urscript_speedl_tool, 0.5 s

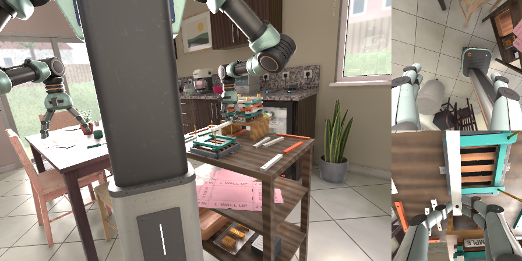R 155 236 1039, 1 100 1, -71 0 70, 13, tips 0 -15 145, 12 15 146, -12 15 146. L -514 164 783, 0 100 0, 97 0 25, 126, tips 0 75 145, 12 -74 147, -12 -74 147. Base. Camera 385, -2 26 97, 100 9 0

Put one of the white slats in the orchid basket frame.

speedl(in_tool([0.002, 0.001, 0.087, 0.00, 0.00, 0.00]), a=5) # right
rq_move(255) # right
set_thumb([0.000, 0.000, 0.000]) # right
set_index([0.000, 0.000, 0.000]) # right
set_middle([0.000, 0.000, 0.000]) # right
speedl(in_tool([0.000, 0.000, 0.000, 0.00, 0.00, 0.00]), a=5) # left
rq_move(0) # left
set_thumb([0.000, 0.000, 0.000]) # left
set_index([0.000, 0.000, 0.000]) # left
set_middle([0.000, 0.000, 0.000]) # left
set_base([0.000, 0.000, 0.000])
